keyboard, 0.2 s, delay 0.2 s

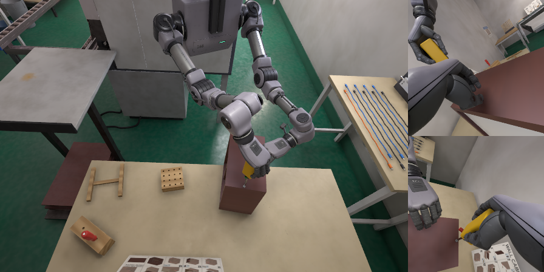R 197 636 363, 0 100 0, 79 0 -62, 34, tips 21 22 124, 23 72 125, 5 70 124, -13 69 120, -32 66 109. L 268 775 470, -42 88 -21, 80 47 38, 15, tips 16 -33 124, 22 -62 125, 5 -62 125, -12 -63 122, -32 -64 110. Base. Camera 1855, 3 79 61, 100 -3 0

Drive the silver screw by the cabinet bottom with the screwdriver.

R> f1 x15 ring 0 -1 0 L> z29
